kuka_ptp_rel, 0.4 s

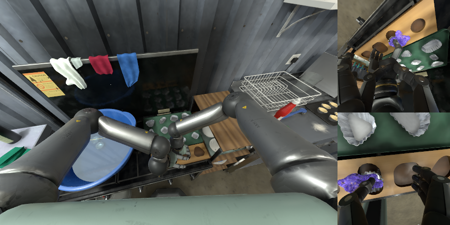R joints 77 9 -127 94 -61 -17 -104, 401 -90 737, 3 -15 -99, 18 -97 16, 85, tips 0 -53 144, 23 50 147, 0 50 147, -23 50 147. L joints 67 13 -106 124 -79 -60 79, 358 -25 865, 44 -24 -86, 49 87 1, 0, tips 0 8 143, 23 -91 138, 0 -6 147, -23 -91 138. Torso joints 796. Base. Head -2 50. Camera 131 -2 1518, 64 -2 -77, -3 -100 0

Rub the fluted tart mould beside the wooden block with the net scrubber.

R: PTP_REL {A1 1.84, A2 0.67, A3 1.03, A4 2.81, A5 -1.71, A6 0.46, A7 1.68}
R: GRIP(85.5)
R: SET_thumb({thumb_x 0.0, thumb_y -0.5, thumb_z 0.9})
L: PTP_REL {A1 4.18, A2 -2.25, A3 -2.23, A4 1.43, A5 -1.07, A6 2.47, A7 5.56}
